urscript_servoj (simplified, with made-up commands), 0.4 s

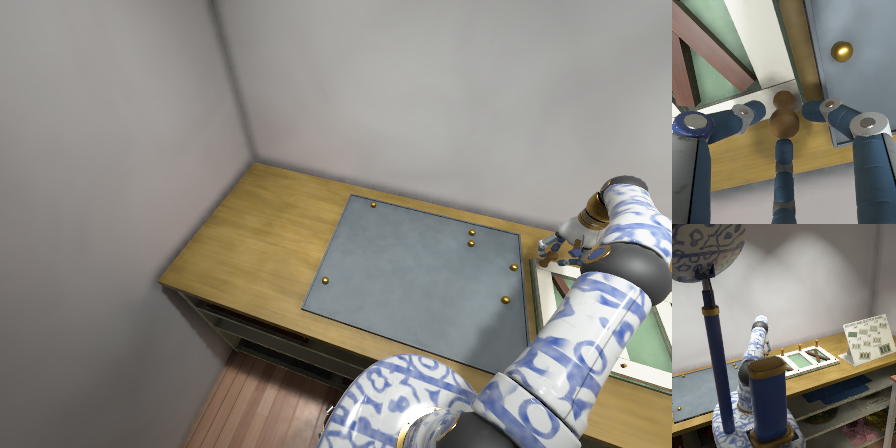R joints 31 70 18 40 -17 72 -62, 643 -274 84, 0 1 -100, 74 67 1, 38, tips 0 -27 146, 23 13 146, -23 14 147. Torso joints 576. Base. Camera 12 176 775, 60 21 -78, 33 -94 0
servoj([0.5447, 1.2165, 0.3090, 0.6926, -0.2946, 1.2647, -1.0803])
rq_move(186)
set_thumb([0.000, -0.027, 0.146])
set_index([0.023, 0.013, 0.146])
set_middle([-0.023, 0.014, 0.147])
set_torso([0.576])
set_base([0.000, 0.000, 0.0000])

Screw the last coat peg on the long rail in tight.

servoj([0.5738, 1.2411, 0.4182, 0.6662, -0.4008, 1.2954, -1.8534])
rq_move(226)
set_thumb([0.000, -0.016, 0.146])
set_index([0.013, 0.008, 0.146])
set_middle([-0.013, 0.008, 0.147])
set_base([0.000, 0.000, -0.0001])
